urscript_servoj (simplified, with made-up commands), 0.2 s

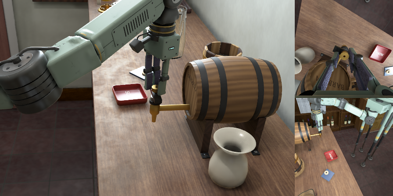R joints 52 107 -76 71 -78 109 -167, 787 -150 176, 0 0 -100, -17 99 0, 28. Torso joints 581. Camera 387 -866 637, 39 76 -52, 90 -43 6
servoj([0.9159, 1.8692, -1.3224, 1.2401, -1.3537, 1.8942, -2.9161])
rq_move(195)
set_torso([0.581])

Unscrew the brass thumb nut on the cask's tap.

servoj([0.9155, 1.8698, -1.3227, 1.2411, -1.3537, 1.8935, -2.9142])
rq_move(177)
